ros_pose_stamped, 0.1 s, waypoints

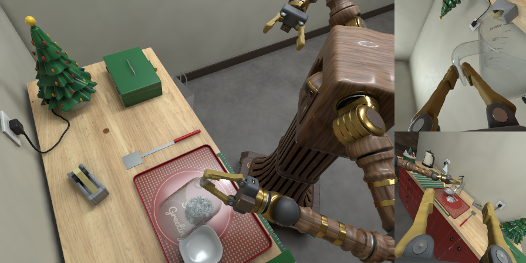R 309 59 348, 15 99 -7, 97 -13 22, 100. L 415 525 223, 98 -3 19, 18 54 -82, 8. Camera 384 784 801, 14 -55 -82, -96 -29 4
right_pose: {position: {x: 0.3092, y: 0.0592, z: 0.3481}, orientation: {x: -0.499, y: -0.536, z: -0.561, w: 0.386}}
right_gripper: {position: 0.1000}
left_pose: {position: {x: 0.4147, y: 0.5249, z: 0.2227}, orientation: {x: -0.295, y: 0.563, z: -0.381, w: 0.672}}
left_gripper: {position: 0.0082}

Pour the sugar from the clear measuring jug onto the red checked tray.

right_pose: {position: {x: 0.3088, y: 0.0591, z: 0.3474}, orientation: {x: -0.498, y: -0.537, z: -0.561, w: 0.386}}
left_pose: {position: {x: 0.4276, y: 0.5587, z: 0.2453}, orientation: {x: -0.370, y: 0.547, z: -0.422, w: 0.621}}
left_gripper: {position: 0.0001}
